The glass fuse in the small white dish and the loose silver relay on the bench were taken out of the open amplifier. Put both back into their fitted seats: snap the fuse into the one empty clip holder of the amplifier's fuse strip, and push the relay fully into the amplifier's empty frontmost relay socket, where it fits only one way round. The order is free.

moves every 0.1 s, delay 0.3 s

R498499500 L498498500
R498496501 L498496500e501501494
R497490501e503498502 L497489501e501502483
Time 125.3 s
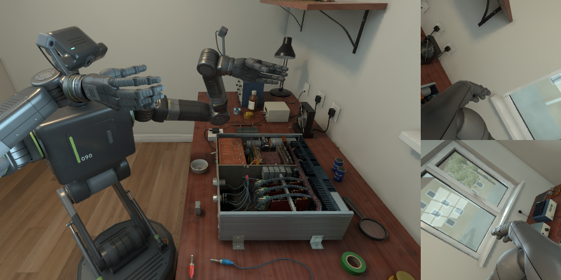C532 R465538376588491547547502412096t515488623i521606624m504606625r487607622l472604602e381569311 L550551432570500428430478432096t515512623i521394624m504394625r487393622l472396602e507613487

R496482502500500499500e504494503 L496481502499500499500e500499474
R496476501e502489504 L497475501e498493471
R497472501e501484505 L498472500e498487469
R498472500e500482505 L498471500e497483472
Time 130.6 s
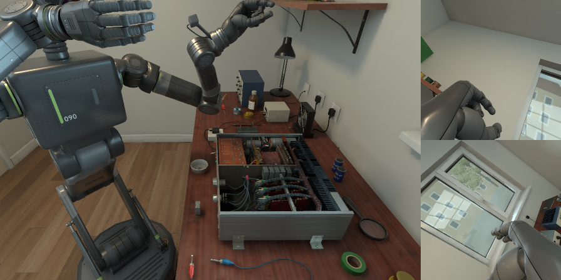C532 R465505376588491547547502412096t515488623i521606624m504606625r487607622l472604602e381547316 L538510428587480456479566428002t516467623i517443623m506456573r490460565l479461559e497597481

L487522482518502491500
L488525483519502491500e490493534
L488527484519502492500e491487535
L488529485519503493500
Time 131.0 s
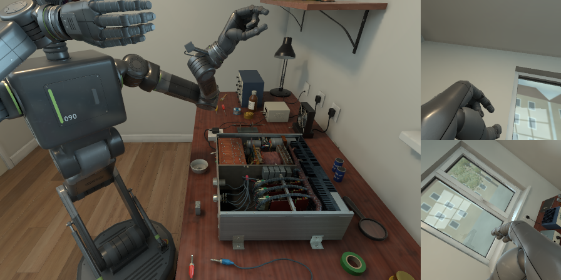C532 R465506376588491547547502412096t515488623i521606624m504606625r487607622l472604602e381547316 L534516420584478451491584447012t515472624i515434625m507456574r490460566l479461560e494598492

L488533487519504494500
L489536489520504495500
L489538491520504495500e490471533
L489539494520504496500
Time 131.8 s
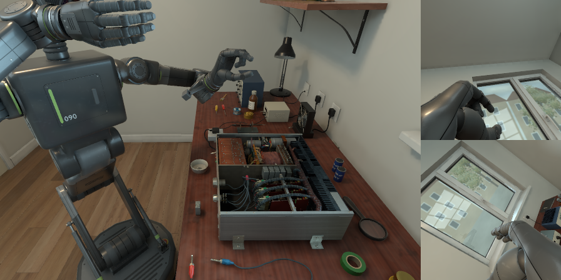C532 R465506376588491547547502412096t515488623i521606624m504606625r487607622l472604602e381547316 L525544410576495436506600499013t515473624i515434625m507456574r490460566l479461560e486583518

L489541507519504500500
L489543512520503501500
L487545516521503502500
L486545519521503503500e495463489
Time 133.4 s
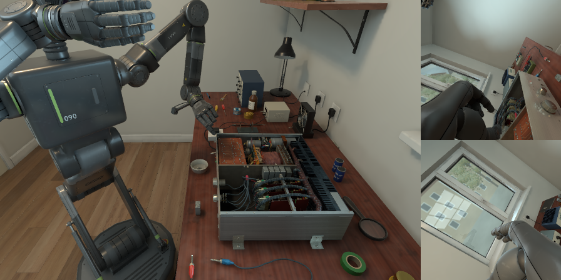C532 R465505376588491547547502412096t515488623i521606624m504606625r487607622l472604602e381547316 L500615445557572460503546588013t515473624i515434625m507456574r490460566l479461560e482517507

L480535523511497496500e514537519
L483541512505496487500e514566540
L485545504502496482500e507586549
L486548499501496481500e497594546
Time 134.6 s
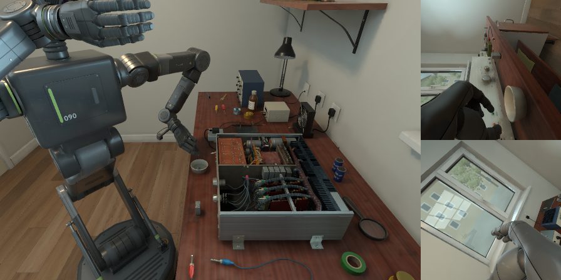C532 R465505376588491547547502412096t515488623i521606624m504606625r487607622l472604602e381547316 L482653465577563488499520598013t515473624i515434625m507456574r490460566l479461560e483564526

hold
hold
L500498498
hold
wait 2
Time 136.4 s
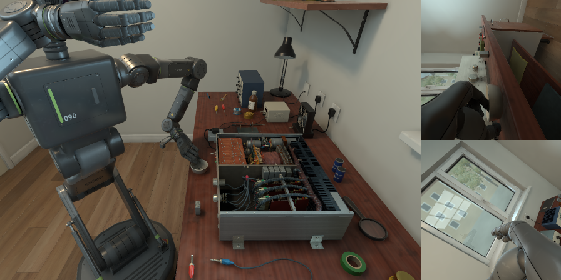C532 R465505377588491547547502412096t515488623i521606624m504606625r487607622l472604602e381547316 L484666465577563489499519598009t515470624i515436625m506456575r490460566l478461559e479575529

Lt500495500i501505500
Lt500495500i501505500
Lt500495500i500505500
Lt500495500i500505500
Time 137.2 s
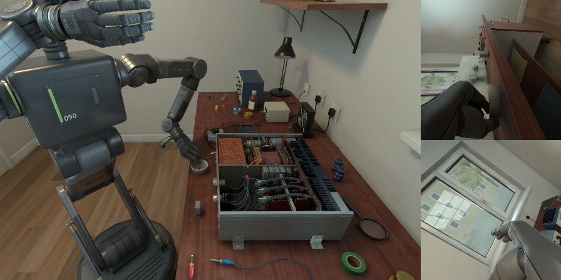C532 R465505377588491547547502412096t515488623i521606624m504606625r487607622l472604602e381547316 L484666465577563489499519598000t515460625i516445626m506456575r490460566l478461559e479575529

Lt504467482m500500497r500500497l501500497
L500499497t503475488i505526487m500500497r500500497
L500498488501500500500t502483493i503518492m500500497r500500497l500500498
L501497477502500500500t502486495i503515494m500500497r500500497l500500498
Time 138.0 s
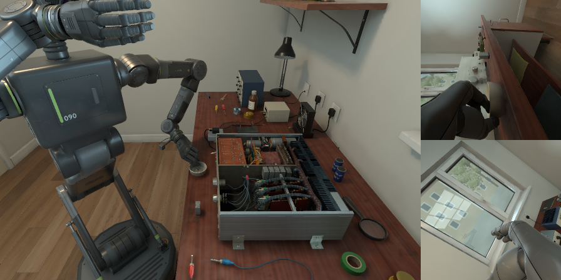C532 R465505377588491547547502412096t515488623i521606624m504606625r487607622l472604602e381547316 L485665460577563490499517599000t516459624i519447626m506456567r490460559l479461554e479576528

L501493460511500500500i500514494m500499498r499499499l500499499
L500492460513500500500
L499491459514501500500t503483493m500499499r500498499l500499499
L499491461515501500500
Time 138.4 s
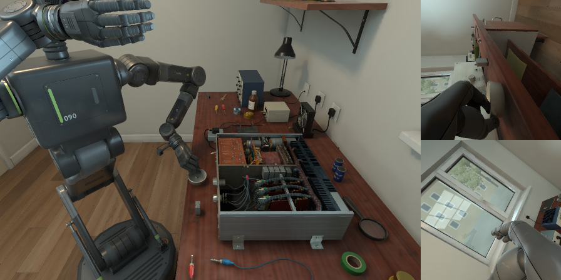C532 R465505377588491547547502412096t515488623i521606624m504606625r487607622l472604602e381547316 L486663444577564496499507600000t515460624i519448625m506456564r490459557l478459552e477585527

L500492464515501500500
L500492469516500500500i503513494
L500492477517500500500
L499492484518500500500
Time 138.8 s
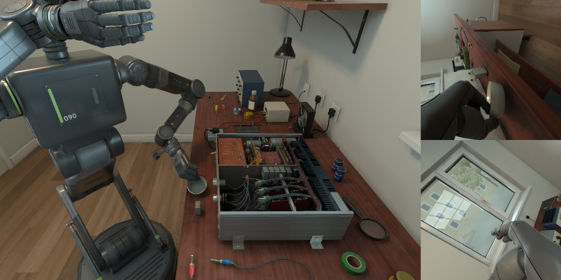C532 R465505377588491547547502412096t515488623i521606624m504606625r487607622l472604602e381547316 L486660428577564509499488599000t514460624i516448625m506455563r490457556l478458551e476600519

L499493488519500500500
L499494489519500500500
L499494488518500500500t503482493i500516493
L499495488518500500500t503484494i500514494
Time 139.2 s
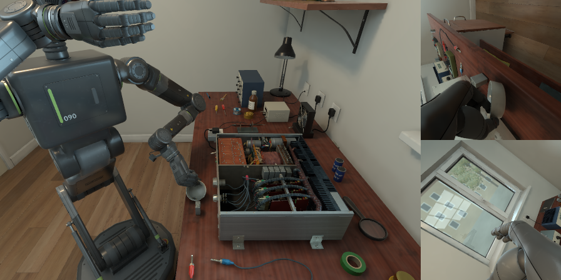C532 R465505376588491547547502412096t515488623i521606624m504606625r487607622l472604602e381547316 L486657420577560524499464593000t515459624i519447625m506455563r490457556l478458551e477613504

L499495487518500500500
L499495487518500500500t505484494
L499496489515500500500
L500498492511500500500
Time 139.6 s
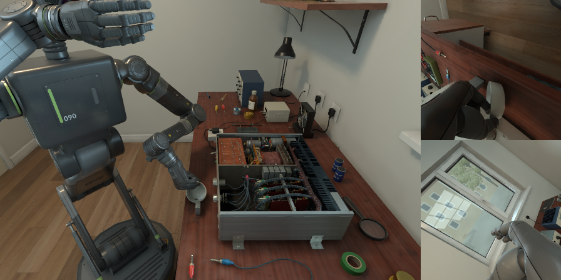C532 R465505376588491547547502412096t515488623i521606624m504606625r487607622l472604602e381547316 L486655416577552538499441581000t514459624i516447625m506455563r490457556l478458551e478620489

hold
L500499499502500500500
hold
hold
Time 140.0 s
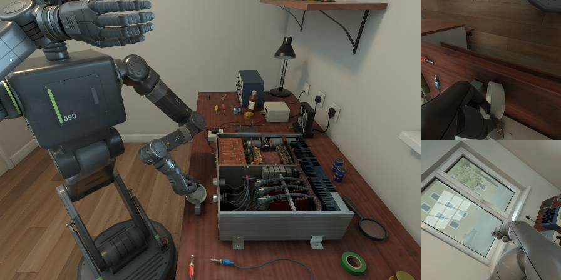C532 R465505376588491547547502412096t515488623i521606624m504606625r487607622l472604602e381547316 L486653412577543547499427568000t515460624i517447625m506455563r490457556l478458551e478623476

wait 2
L499499501
hold
L499499501
hold
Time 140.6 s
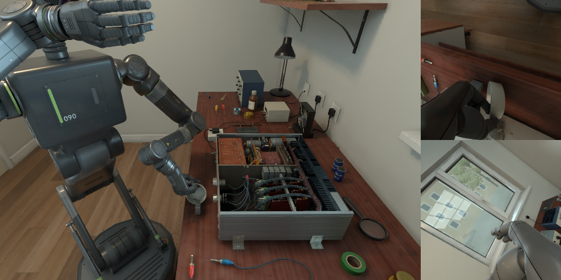C532 R465505376588491547547502412096t515488623i521606624m504606625r487607622l472604602e381547316 L486653412577543547500426568000t515459624i516447625m506455563r490457556l478458551e478623474

hold
L499499495502498501500e519484484
L500498492505496501500e535467469
L504497490509494500500t505481492e540454457
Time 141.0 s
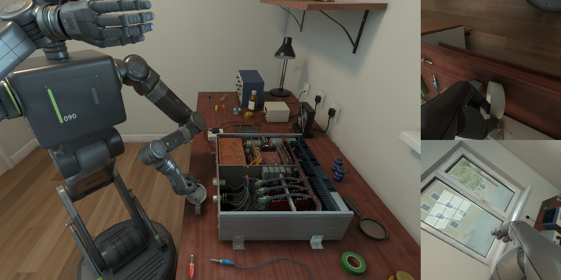C532 R465505376588491547547502412096t515488623i521606624m504606625r487607622l472604602e381547316 L486653413577543547500427568000t515459624i516447625m506455563r490457556l478458551e478623475

L505497489511494499500t505478490i503518492e531456454
L504498488513496499500t506475488i504521490e519463455
L502499487514498500500t506473487i504525487e509473458
L500500488515499501500t505480492i502519492r499499499e502479461
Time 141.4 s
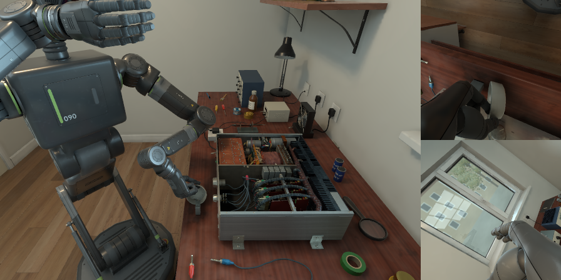C532 R465505376588491547547502412096t515488623i521606624m504606625r487607622l472604602e381547316 L486653410574539555496421561000t515459624i517447625m506455563r490457556l478458551e489612465

L499500489514500501500t505483493i502516493e499483466
L499500492511500500500t506479491i504519491e497488474
L499500494508500500500t505484494i502513495e497492482
Le498496490
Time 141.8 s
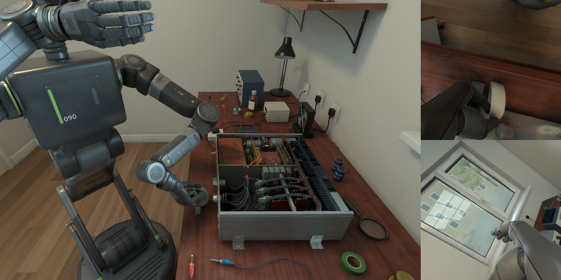C532 R465506376588491547547502412096t515488623i521606624m504606625r487607622l472604602e381547316 L487652405572526564494410543000t515459624i516447625m506455563r490457556l478458551e494600447

Lt505480492i503516493
L500500501500500500500t506476490i504520491
Lt506473487i504523488
Lt507470485i506526486
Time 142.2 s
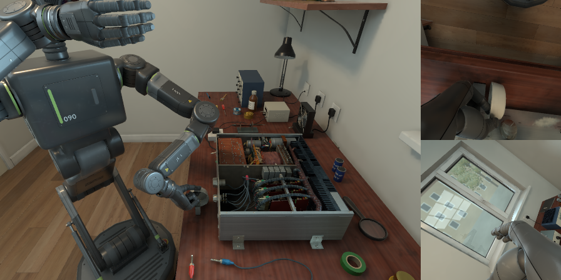C532 R465505376588491547547502412096t515488623i521606624m504606625r487607622l472604602e381547316 L487652403572520566494406534000t515460624i516447625m506455563r490457555l478458550e493596439

R499499501 L499499499t507466481i506530482
L498499497501501500500e499497495
L498499495e499494491
L498499494e499493490
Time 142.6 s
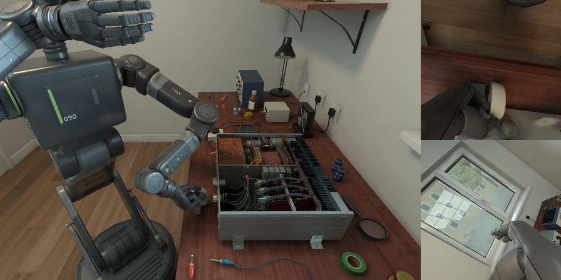C532 R465505376588491547547502412096t515488623i521606624m504606625r487607622l472604602e381547316 L488652403572520566494406534000t515459624i517448625m506455563r490457555l478458550e493596438

L499500494502500500500e498494490
L499500496504500501500e497494489
L499501497505500501500e496495488
L499501497505500500500
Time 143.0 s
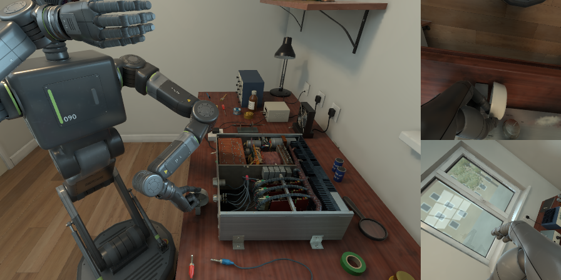C532 R465506376588491547547502412096t515488623i521606624m504606625r487607622l472604602e381547316 L487652401573518566494406533000t514458624i517448625m506455563r490457555l478458550e493594436

L498501497506500500500e494496487
L498501497506500500500
L499501496506500500500e494494487
L499501497506500500500t509467482e494495487
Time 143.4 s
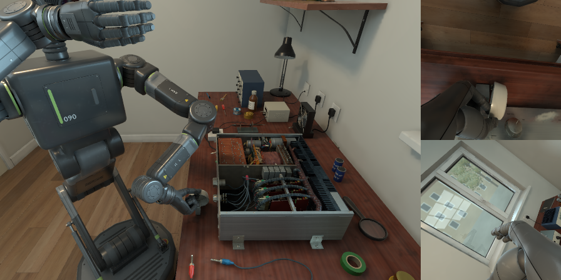C532 R465506376588491547547502412096t515488623i521606624m504606625r487607622l472604602e381547316 L487652399573513567495403525000t514458624i517448625m506455563r490457555l478458550e491592431

L499500497505500500500
L499500497505500501500e494496489
L499500498504500501500
L499500499502500500500t508470484i505527485
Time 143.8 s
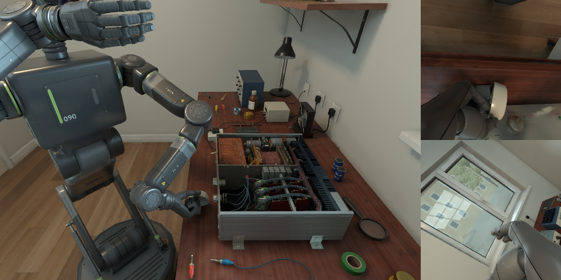C532 R465506376588491547547502412096t515488623i521606624m504606625r487607622l472604602e381547316 L487652398573507568494402517000t514458624i517448625m506455563r490457555l478458550e489590425

Lt508477489i504521490
Lt507484494i502513495m500500499
L500499501t507481492i503516493
Lt507482493i503515494
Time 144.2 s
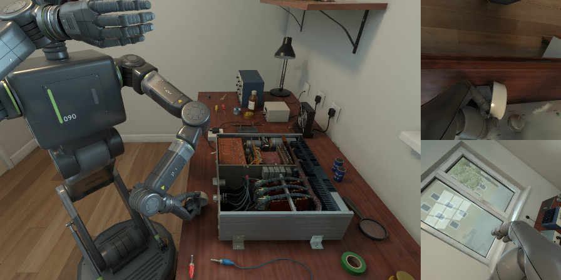C532 R465505376588491547547502412096t515488623i521606624m504606625r487607622l472604602e381547316 L487652397573504569495401512000t515458624i517447625m506455563r490457555l478458550e487589422

Lt506478491i502519491m500500501
L499499502t506474487i502524487
L500498506496501500500t506471485i503527485
L500496511492502500500t507469484i505528485e513488511
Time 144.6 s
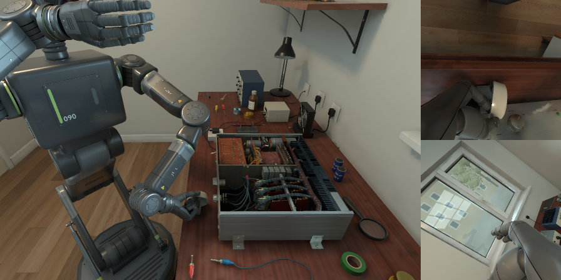C532 R465505376588491547547502412096t515488623i521606624m504606625r487607622l472604602e381547316 L487652397573504569495401512000t517459624i519447626m506455562r490457555l478458550e487589422

L501496513488501500500t507476489i504521490m500500499e516480512
L501496514486501500500t507484494i502513495e516477512
L500497515483500500500e517478517
L500497516481500500500t506484494e517484523
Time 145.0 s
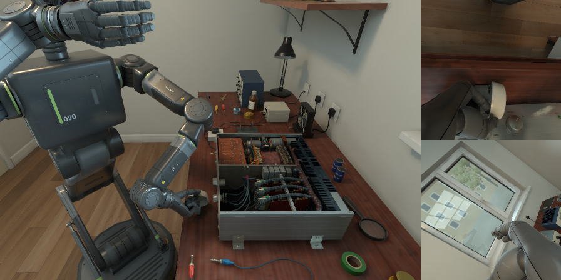C532 R465506376588491547547502412096t515488623i521606624m504606625r487607622l472604602e381547316 L487652399574509567495402519000t515458624i516447625m506455563r490457555l478458550e489587425

L500497516480499500500t505481492i504518492m500500501e517489529
L500498517480499500500t505478490i504522490
L499498517480500500500t505475488i505525488
L499499519480500500500t506472485i506527485
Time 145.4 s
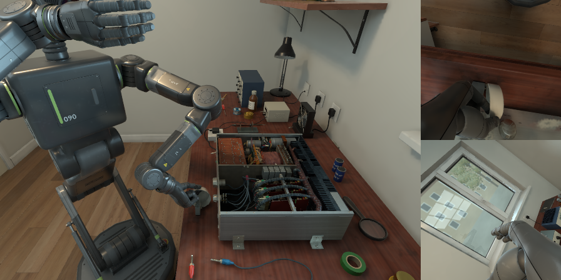C532 R465505376588491547547502412096t515488623i521606624m504606625r487607622l472604602e381547316 L488652405574525562495410543000t517458624i516446626m506455562r490457555l478458550e496578432

L500499520480500500500t506469483i507530482e511502542
L500499520480500500500t506468482i507532481e509504544
L500499520480500500500t506469483
L499501521479500500500
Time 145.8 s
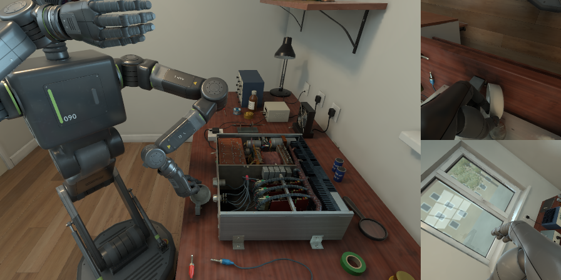C532 R465505376588491547547502412096t515488623i521606624m504606625r487607622l472604602e381547316 L488652412574542553495425566000t517458624i516446625m507455563r490457555l478458550e502576446

L499502522480500499500
L499504522480500500500e497507552
L499504522479500500500e491512561
L499505523479500500500e485512566
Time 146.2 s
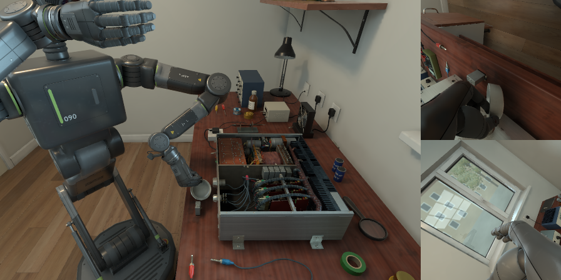C532 R465505376588491547547502412096t515488623i521606624m504606625r487607622l472604602e381547316 L488653420574556538495448585000t517457624i516446625m507455563r490457555l478458550e505578464

L499506527479499499500e481508565
L500506529480498499500e478502559
L499507531479498499500e477497553
L499508531479498498500t505469483
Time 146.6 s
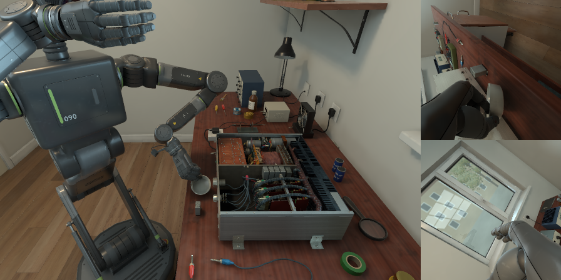C532 R465505376588491547547502412096t515488623i521606624m504606625r487607622l472604602e381547316 L488656428573565521495474596000t517457624i516446625m507455563r490457555l478458550e502582488

L499508531480499498500
L499508532480499499500e484493526
L498508534483498499500e486495522
L497508537485497499500e488498517
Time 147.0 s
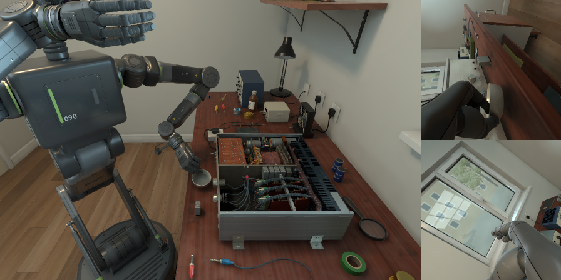C532 R465505377588491547547502412096t515488623i521606624m504606625r487607622l472604602e381547316 L487660441574567505491503600000t517457624i516446625m507455563r490457555l478458550e493581509

L496508538486497499500e490501512
L496507537487498499500
L497506527491498499500
L498506517494499500500t504476489i505525487
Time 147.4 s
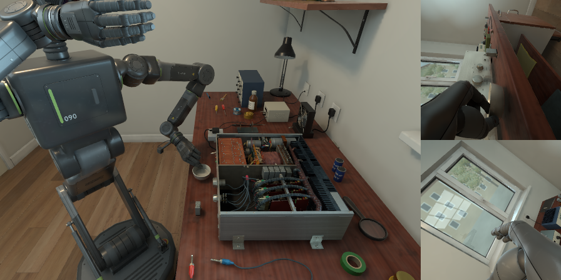C532 R465505377588491547547502412096t515488623i521606624m504606625r487607622l472604602e381547316 L487663455575566491488526596000t516457624i516446625m507455563r490457555l478458550e487579518

L499504507497499500500t501492497i501509497
Lt500501500i500499500
Lt501501500i500499500
Lt501502500i500499499
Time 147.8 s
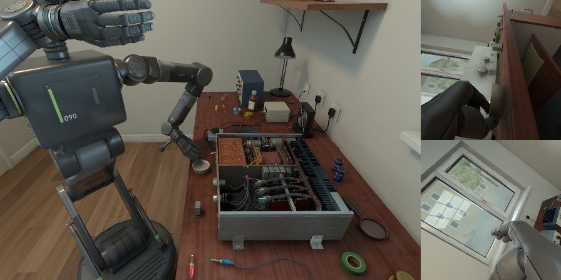C532 R465505377588491547547502412096t515488623i521606624m504606625r487607622l472604602e381547316 L486666465575564484487538592000t515457624i516446625m507455563r490457555l478458550e485580520

Lt501502500i500499499
Lt500507500i499496499m500500502r500501501l500501501
Lt500511501i499490500m500499504r501503503l501503503
Li499492500m500501505r500501504l500501504
